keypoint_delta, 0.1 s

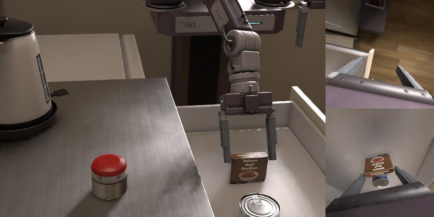R 209 575 881, 7 85 -53, 99 0 14, 95. L 439 404 1197, 0 100 0, 99 0 13, 110. Camera 1416, 1 46 89, 100 -2 0

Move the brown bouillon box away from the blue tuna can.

R501505496500500501500500501 L500500500
